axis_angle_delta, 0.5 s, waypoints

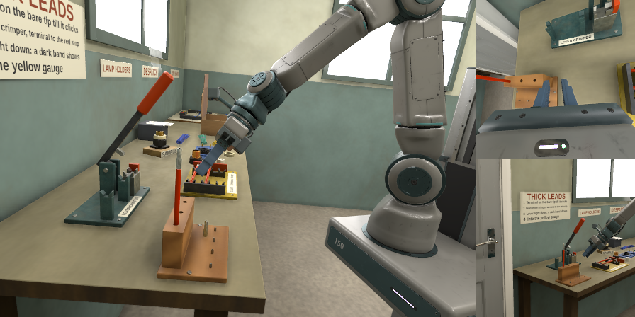R 531 -110 119, 62 12 -77, -21 -93 -31, 22. Base. Camera 668 482 312, -33 -91 -26, -94 32 10

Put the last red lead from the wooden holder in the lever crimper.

position: 3.2 9.6 1.0; rotation: -0.23 -0.39 0.89 45.3
base: 0.0 0.0 0.0
